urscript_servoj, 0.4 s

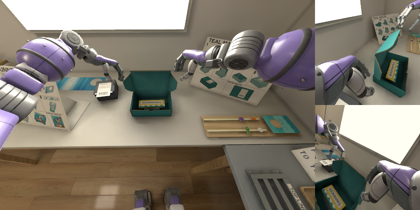R joints 113 64 -94 121 58 -38 54, 521 -126 1046, 17 32 -93, 90 35 28, 33, tips 15 23 124, 21 71 125, 4 71 126, -12 71 121. L joints 93 34 -61 53 100 -78 -22, 594 174 962, -39 -23 -89, -71 69 14, 33, tips 15 -23 124, 21 -71 126, 4 -71 125, -12 -71 122. Torso joints 452. Base. Camera 150 -5 1328, 59 -4 -80, -7 -100 0
servoj([1.9693, 1.1255, -1.6350, 2.1104, 1.0051, -0.6553, 0.9417]) # right
rq_move(167) # right
set_thumb([0.015, 0.023, 0.124]) # right
set_index([0.021, 0.071, 0.125]) # right
set_middle([0.004, 0.071, 0.126]) # right
set_ring([-0.012, 0.071, 0.121]) # right
servoj([1.6303, 0.5948, -1.0603, 0.9332, 1.7507, -1.3630, -0.3797]) # left
rq_move(168) # left
set_thumb([0.015, -0.023, 0.124]) # left
set_index([0.021, -0.071, 0.126]) # left
set_middle([0.004, -0.071, 0.125]) # left
set_ring([-0.012, -0.071, 0.122]) # left
set_torso([0.452])
set_base([0.000, 0.000, 0.0000])

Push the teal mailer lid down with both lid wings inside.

servoj([1.9748, 1.0400, -1.6535, 1.6987, 1.8477, -0.7441, 0.0948]) # right
rq_move(168) # right
set_thumb([0.015, 0.024, 0.124]) # right
set_middle([0.004, 0.072, 0.125]) # right
set_ring([-0.012, 0.072, 0.121]) # right
servoj([1.6312, 0.5918, -1.0607, 0.9256, 1.7507, -1.3642, -0.3840]) # left
rq_move(167) # left
set_thumb([0.015, -0.022, 0.124]) # left
set_index([0.021, -0.070, 0.126]) # left
set_middle([0.004, -0.070, 0.125]) # left
set_ring([-0.012, -0.072, 0.122]) # left
set_base([0.000, 0.000, 0.0001])
